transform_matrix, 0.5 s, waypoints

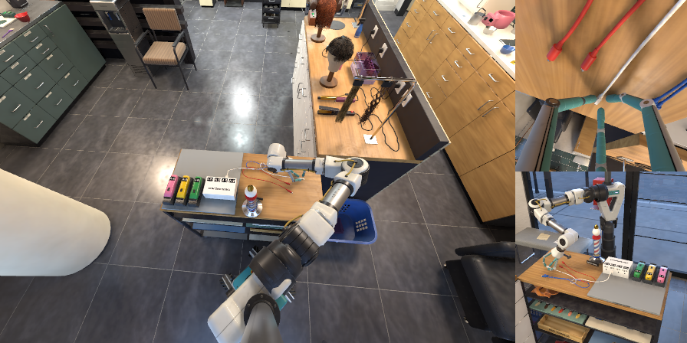R 273 -606 19, -43 -39 -81, 60 -80 7, 22, tips 0 -17 200, 15 9 199, -15 8 200. Base. Head -42 60. Camera 49 -56 1026, 37 -33 -87, -67 -74 0
matrix: 0.679 0.596 -0.429 0.273 0.455 -0.800 -0.392 -0.606 -0.576 0.071 -0.814 0.019; gripper: 0.022; thumb: 0.000 -0.017 0.200; index: 0.015 0.009 0.199; middle: -0.015 0.008 0.200
base: 0.000 0.000 0.000
head: -0.734 1.048

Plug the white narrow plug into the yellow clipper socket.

matrix: 0.678 0.599 -0.426 0.272 0.458 -0.798 -0.392 -0.606 -0.575 0.071 -0.815 0.010; gripper: 0.011; thumb: 0.000 -0.011 0.200; index: 0.011 0.006 0.199; middle: -0.010 0.005 0.200
head: -0.733 1.048
